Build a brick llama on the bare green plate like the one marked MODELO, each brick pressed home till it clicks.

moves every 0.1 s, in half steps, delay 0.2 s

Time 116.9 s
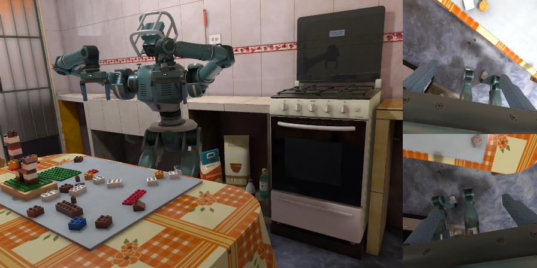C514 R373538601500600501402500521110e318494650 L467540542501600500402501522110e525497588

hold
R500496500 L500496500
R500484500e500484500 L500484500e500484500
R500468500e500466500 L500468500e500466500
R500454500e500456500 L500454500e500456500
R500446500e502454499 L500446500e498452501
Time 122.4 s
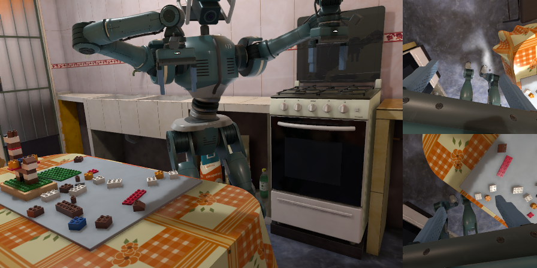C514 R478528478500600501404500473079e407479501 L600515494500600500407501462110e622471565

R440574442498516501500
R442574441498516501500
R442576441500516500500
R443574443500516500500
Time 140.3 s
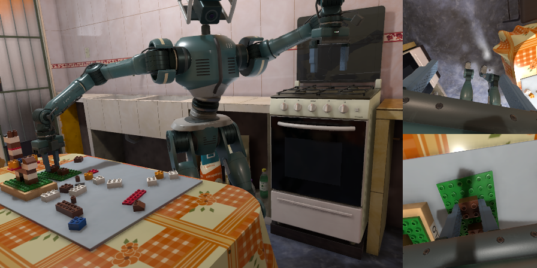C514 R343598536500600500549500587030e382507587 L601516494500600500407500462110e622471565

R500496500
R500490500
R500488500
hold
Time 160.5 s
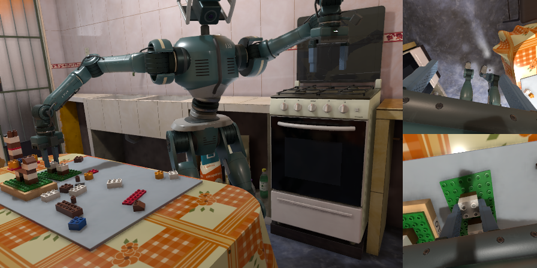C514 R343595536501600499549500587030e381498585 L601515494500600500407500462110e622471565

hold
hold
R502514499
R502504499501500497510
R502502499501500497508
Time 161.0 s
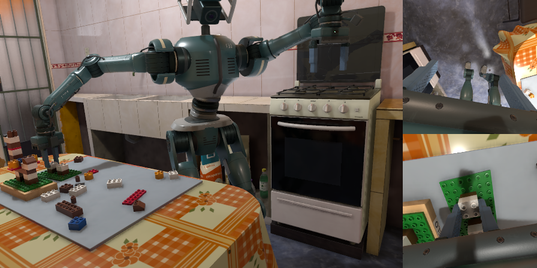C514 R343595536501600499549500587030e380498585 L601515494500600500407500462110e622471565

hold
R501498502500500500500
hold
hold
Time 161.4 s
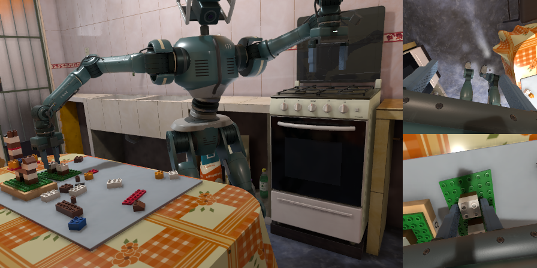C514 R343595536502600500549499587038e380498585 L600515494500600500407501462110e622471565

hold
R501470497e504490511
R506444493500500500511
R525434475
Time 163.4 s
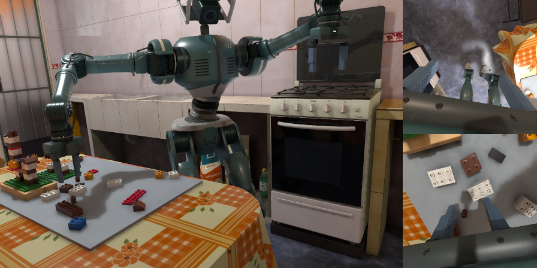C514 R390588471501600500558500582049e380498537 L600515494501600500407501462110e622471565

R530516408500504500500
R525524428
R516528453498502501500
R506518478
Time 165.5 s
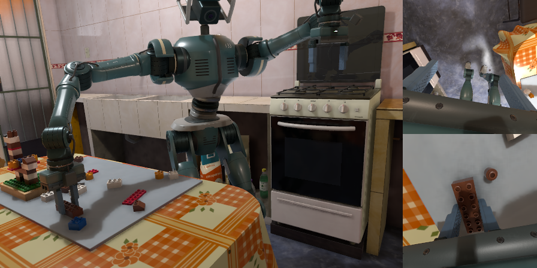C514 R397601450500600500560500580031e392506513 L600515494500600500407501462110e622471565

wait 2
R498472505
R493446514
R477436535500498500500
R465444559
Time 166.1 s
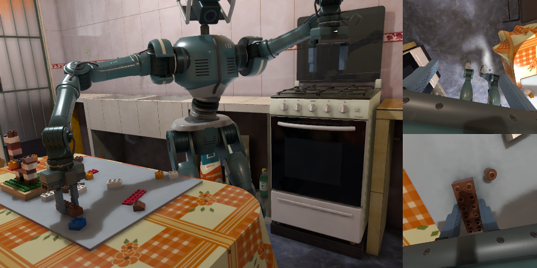C514 R397598450500600500560500580030e390504516 L600515494500600501407501462110e622471565

R457462575500496500500
R452480586500496500500e463480586
R448490592500496500500e466486589
R449492589502496499500e476486587
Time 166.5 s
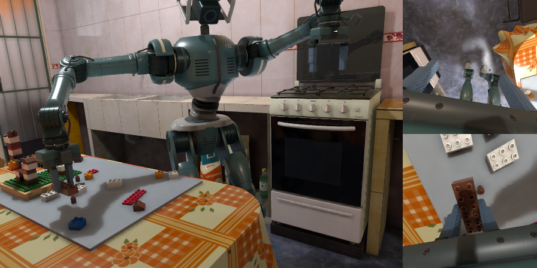C514 R391588461500600499559500581030e383500528 L600515494500600500407501462110e622471565

R449492589502496499500e483482586
R449492589500496500500e489478586
R448492592500496500500e493482587
R448492592500496500500
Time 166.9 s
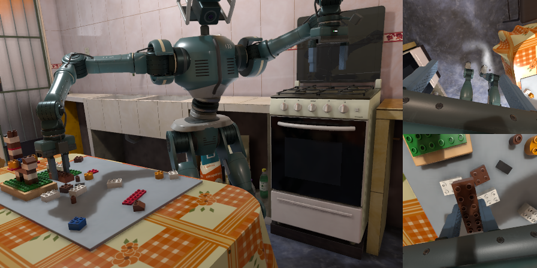C514 R380586480500600499556500583030e377496547 L600515494500600500407501462110e622471565

R448492592500496500500
R447492590500496500500
R449492589500496500500e512488573
R449492589502496499500e515492569
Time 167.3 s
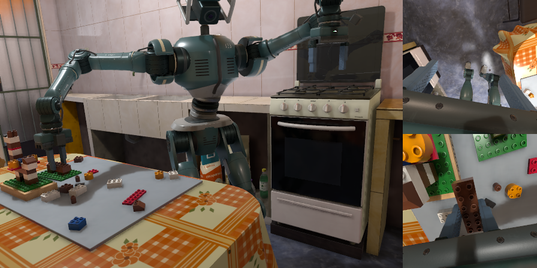C514 R367584502500600498553501585030e377491569 L600515494500600500407501462110e622471565

R450492591502496499500e517492564
R450496586500496500500e517498560
R457504575500496500500
R467514558
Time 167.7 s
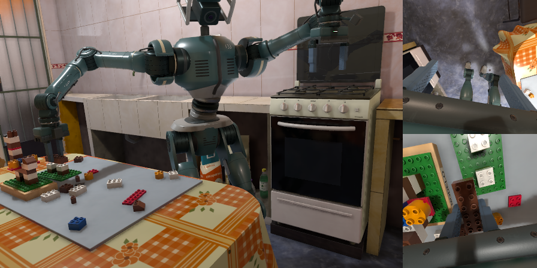C514 R356582521501600499550501586030e381490584 L600515494500600500407501462110e622471565

R479524539500498500500
R490528519
R495518509
R498506501
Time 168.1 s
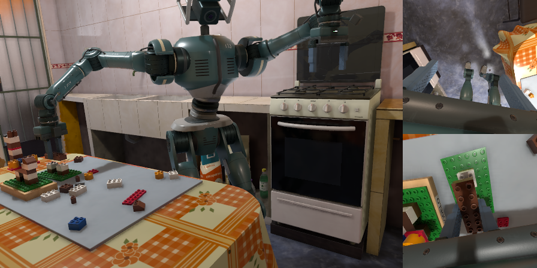C514 R350586532501600498549501587030e382491588 L600515494500600500407501462110e622471565

hold
hold
R502504499
R502510499
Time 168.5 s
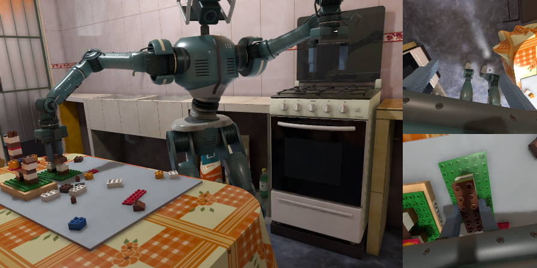C514 R350588532501600498549501587030e382492587 L600515494500600500407501462110e622471565

R501512497503500501500
R500512500
R500516500
R499522503
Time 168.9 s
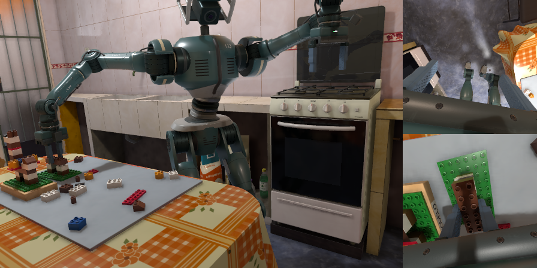C514 R350589532501600499549500587030e381492586 L600515494500600500407501462110e622471565

R499532503
R499540503
R501542502
hold
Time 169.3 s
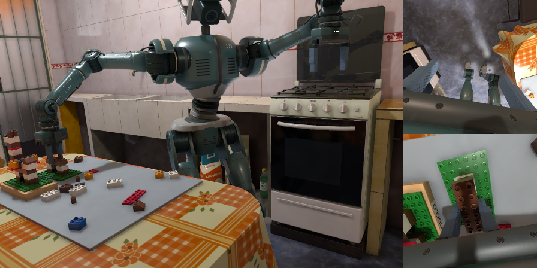C514 R350589532501600499549501587030e381493585 L601515495500600500407500462110e622471565

hold
R499524503e502512506
R499508503
R499498503
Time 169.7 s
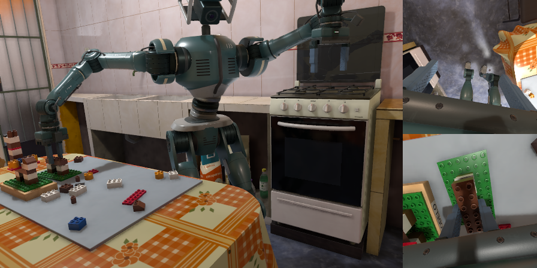C514 R350589532500600499549501587030e381493586 L601516494500600500407500462110e622472565

R501490502
hold
R500494500
hold
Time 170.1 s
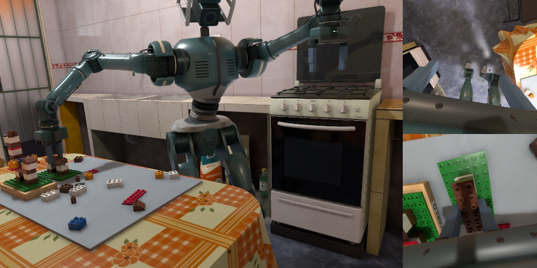C514 R350588532501600499549500587030e382492587 L600515494500600500407501462110e621472565

hold
R500504500
R498506501
R498508501
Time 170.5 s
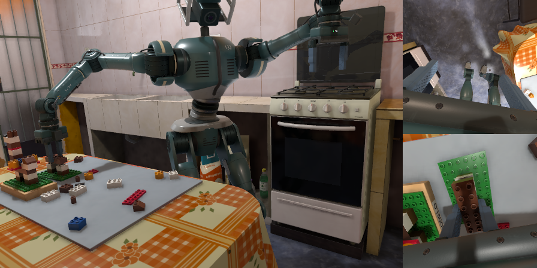C514 R350588532501600499549500587030e382492587 L600515494500600500407501462110e622472565

R500510500
R500516500
R500520500
R500528500
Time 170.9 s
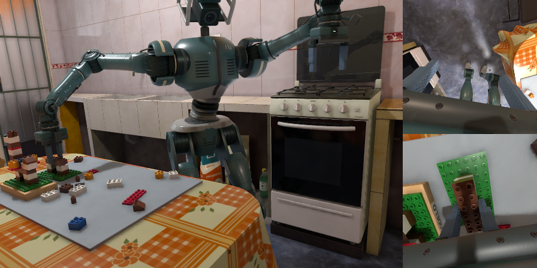C514 R350590532501600499549500587030e381493586 L601515494500600500407501462110e622472565

R500534500
R500532500
hold
hold
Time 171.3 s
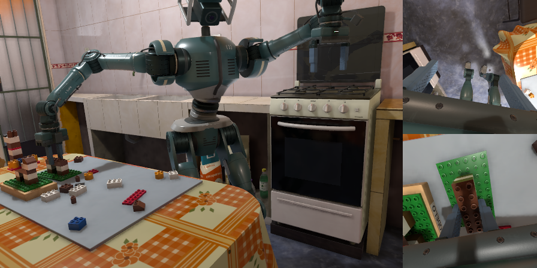C514 R350591532500600499549500587030e381493585 L601515494500600500407500462110e622472565

R500518500
R500504500499500498510
R500502500499500498508
hold
hold
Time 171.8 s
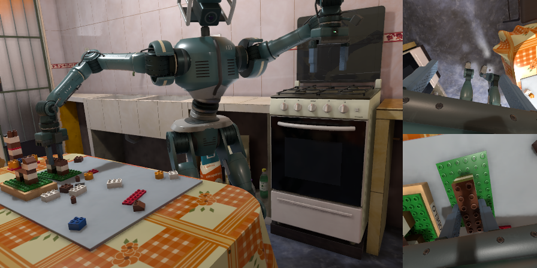C514 R350591532501600499549500587040e381493586 L600515494501600500407501462110e621472565

hold
hold
R500472500
R501444497500500500511e508478516
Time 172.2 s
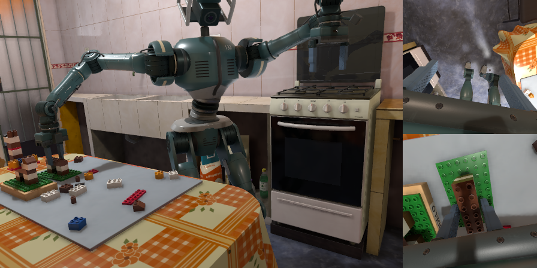C514 R350591532501600499549500587038e381493586 L600515494501600500407501462110e621472565

R512434482500498500500e509470512
R524442458500496500500e502474493
R536468434500494500500e491488471
R547496417500492500500e482502449
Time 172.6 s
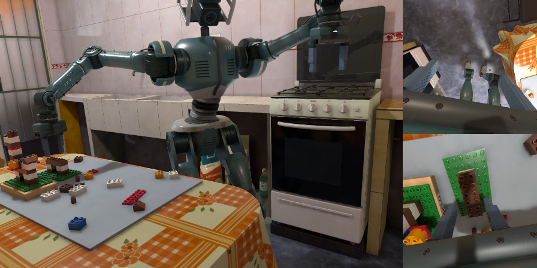C514 R352578528501600499548500588049e382487587 L600515494501600500407501462110e622472565

R554512408500492500500e479510437
R554514408500492500500
R554512408500492500500
R555512410500494500500
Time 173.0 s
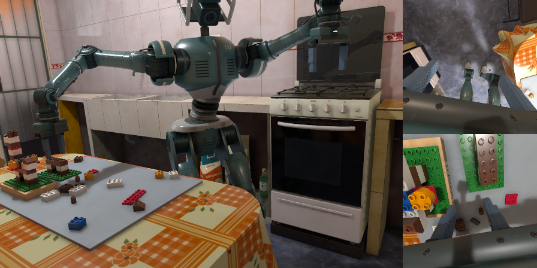C514 R362578512501600499543500590049e379488578 L600515494501600500407501462110e622472565

R554514408500494500500e491524422
R552514408500492500500
R552512408498492501500
R553512410498494501500
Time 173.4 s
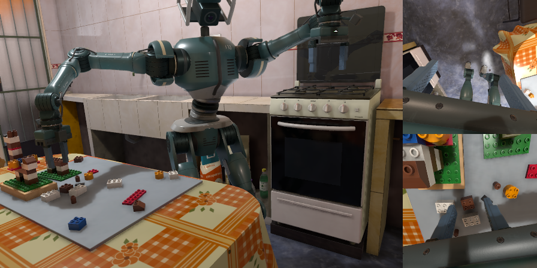C514 R375582490501600500538500593049e377493557 L600515494501600500407501462110e622472565

R555514410500494500500
R555514410500492500500
R554512408500492500500
R553512410500494500500
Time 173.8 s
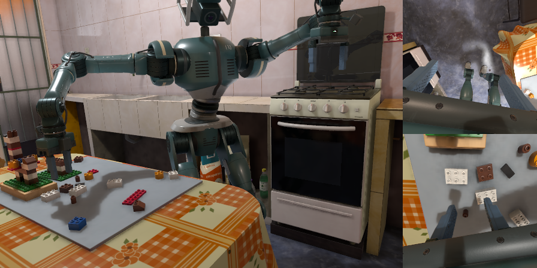C514 R386584471501600500533500595049e379497539 L600515494501600500407501462110e622472565

R556514409498492501500
R553514410498492501500
R553512410500492500500
R553512410500494500500e560524414
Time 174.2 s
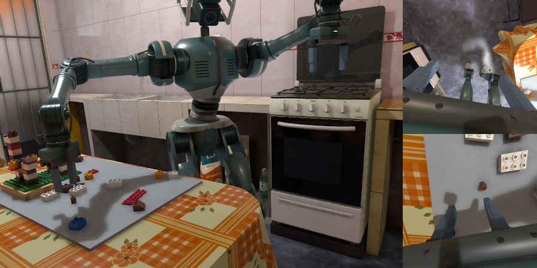C514 R398587451500600500527500596049e387504520 L600515494501600500407501462110e622472565

R553514412500494500500e570520416
R549516416498494501500
R537526440498494501500
R523530461
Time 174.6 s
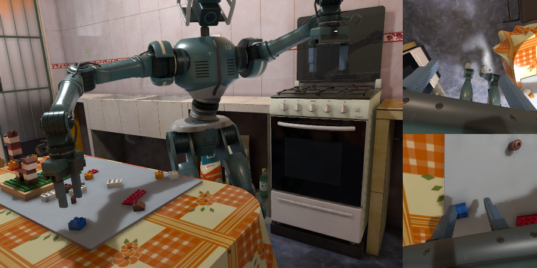C514 R409590433500600500523500597049e402509503 L600515494501600500407501462110e622472565

R512522480
hold
hold
hold
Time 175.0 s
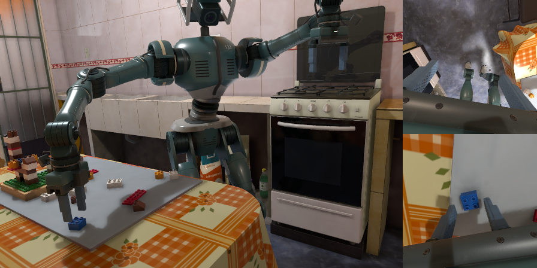C514 R413594427500600500521500598049e409513498 L600515494501600500407501462110e622472565

hold
R500514500
R500528500
R500532500
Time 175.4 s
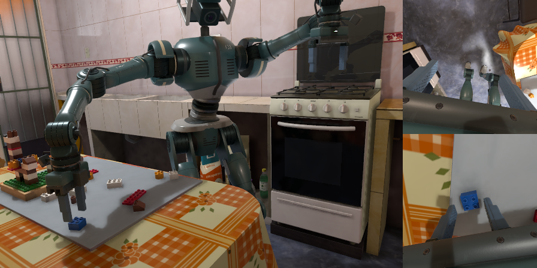C514 R412595427500600499521501598049e409513498 L600515494500600500407501462110e622472565

R498528501
R499518503
hold
hold
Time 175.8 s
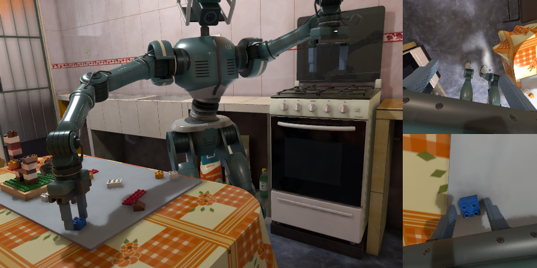C514 R412601428500600500521500598049e411516497 L600515494500600500407501462110e622472565

R500500500500500500460
R500500500500500500460
R500500500500500500460
R500500500500500500463
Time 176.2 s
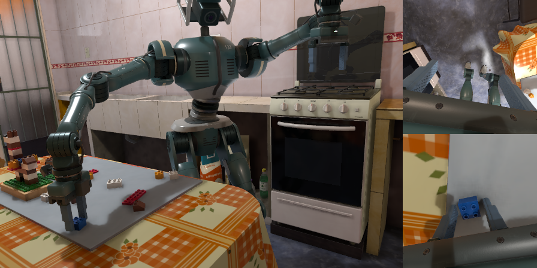C514 R412601428500600500521500598037e411516497 L600515494500600500407501462110e622472565

hold
hold
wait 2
R503474503
R508450510
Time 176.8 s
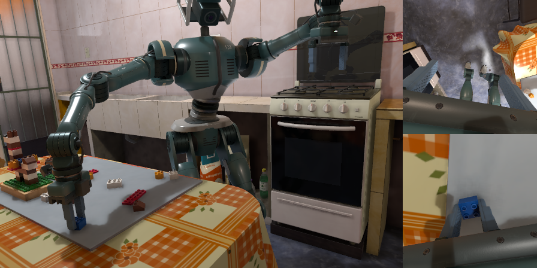C514 R412601428500600500521500598030e411516497 L600515494500600500407501462110e622472565

R521442532502502499500
R539450555502504499500
R551470570500506500500
R559490578500506500500
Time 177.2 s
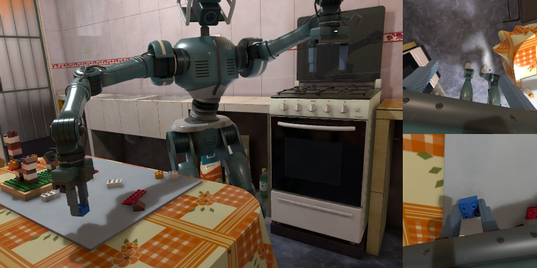C514 R417590434500600500523500597030e402509503 L600515494500600500407501462110e622472565

R561502583502506499500
R558506582
R558508582501504497500
R557508579501506497500
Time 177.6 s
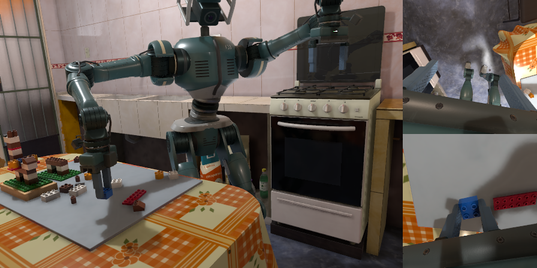C514 R429589451500600500527500596030e393506511 L600515494500600500407501462110e622472565

R549514564
R537524550502504499500
R523530532
R513528516
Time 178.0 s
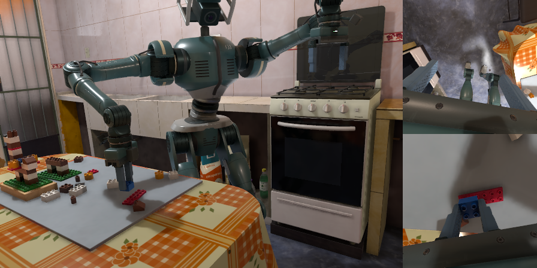C514 R439593466501600500530499595030e391506514 L600515494500600500407501462110e622472565

R507518506
R503508501
hold
R498500501
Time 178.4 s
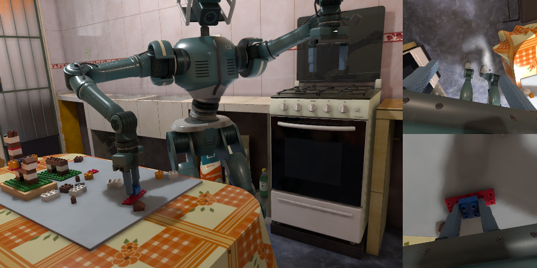C514 R441597468501600501530499595030e392507513 L600515494501600500407501462110e622472565

hold
hold
R500504500
R500508500
R500512500499500503500
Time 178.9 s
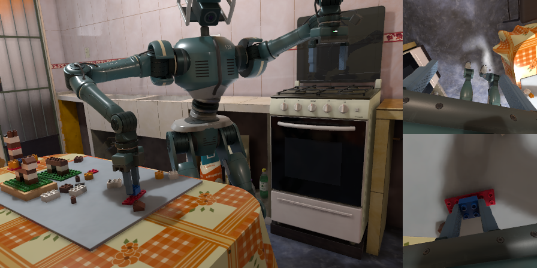C514 R441597468501600501530499595030e392507514 L600515494500600500407501462110e622472565

R500512500
R502514499500500500500
R500518500
R500526500
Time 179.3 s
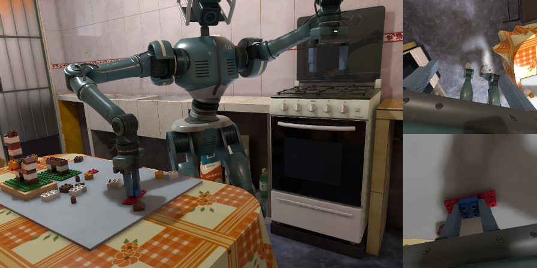C514 R441598468500600500531500595030e392508513 L600515494500600500407501462110e622472565

R501532502e510504487
R501534502
hold
hold
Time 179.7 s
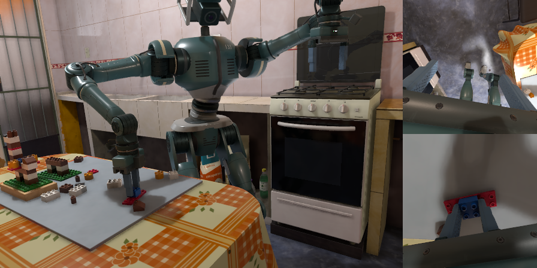C514 R441598468501600500531500595030e393507512 L601515495500600500407500462110e622472565

R500520500
R500508500
R500498500
R502490499
R502490499
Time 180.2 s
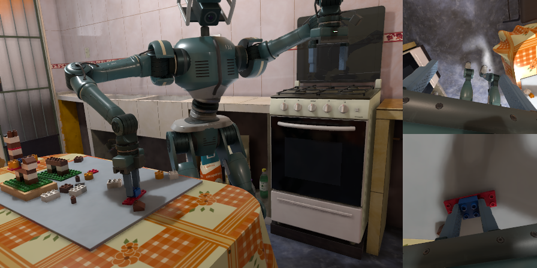C514 R441598468501600500531499595030e392507513 L600515494500600500407501462110e622472565

hold
hold
hold
R500502500
R500504500
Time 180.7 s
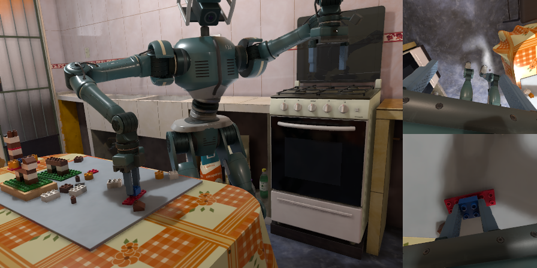C514 R441597468501600501531499595030e392507513 L600515494501600500407501462110e622472565

R500508500
R500512500
R501514502
R501518502
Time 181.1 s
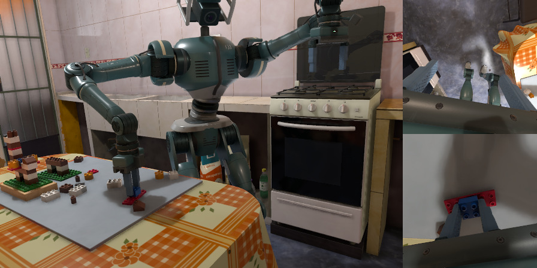C514 R441599468501600501531499595030e393507513 L600515494501600500407501462110e622472565

R501522502
R501524502
hold
hold
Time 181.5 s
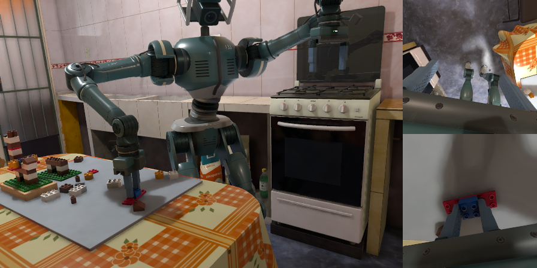C514 R441599468500600500531500595030e393508512 L600515495500600500407500462110e622472565

R501526502
hold
R501524502
R501514502
R501504502500500500510
R501502502500500500508
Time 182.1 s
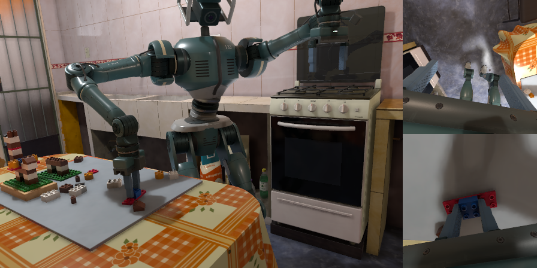C514 R441599468500600500531500595030e393508512 L600515494500600500407501462110e622472565

R500500500
hold
R500498500
hold
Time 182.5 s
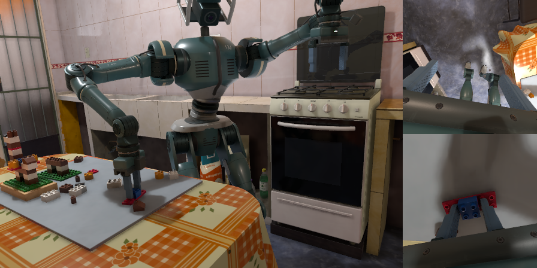C514 R441600468500600500531500595038e393508512 L600515494500600500407501462110e622472565

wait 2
R489474504500496500500
R472448511500490500511
R444442522500478500500
R419452534501468502500
